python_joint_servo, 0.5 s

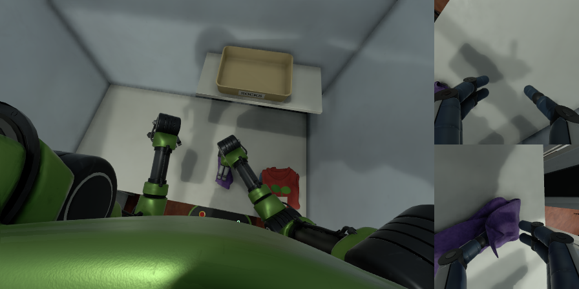R joints -39 2 82 -7 -77 -133, 331 26 48, -50 6 -87, -86 11 50, 39, tips 0 -29 145, 12 28 146, -12 28 146. L joints 3 -14 117 -26 -72 -139, 422 283 171, 0 0 -100, 74 67 0, 56, tips 0 37 146, 12 -36 147, -12 -36 147. Torso joints 765. Base. Camera 90 12 967, 39 7 -92, 19 -98 0
right.servo_j([-0.675, 0.028, 1.430, -0.130, -1.340, -2.313])
right.gripper.move(0.039)
right.move_thumb(0.000, -0.029, 0.145)
right.move_index(0.012, 0.028, 0.146)
right.move_middle(-0.012, 0.028, 0.146)
left.servo_j([0.047, -0.244, 2.044, -0.445, -1.255, -2.434])
left.gripper.move(0.056)
left.move_thumb(0.000, 0.037, 0.146)
left.move_index(0.012, -0.036, 0.147)
left.move_middle(-0.012, -0.036, 0.147)
torso.move(0.765)
base.move(0.000, 0.000, 0.000)

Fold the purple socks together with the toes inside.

right.servo_j([-0.685, 0.017, 1.460, -0.130, -1.361, -2.305])
right.gripper.move(0.038)
right.move_thumb(0.000, -0.028, 0.145)
right.move_index(0.012, 0.027, 0.146)
left.move_thumb(0.000, 0.038, 0.146)
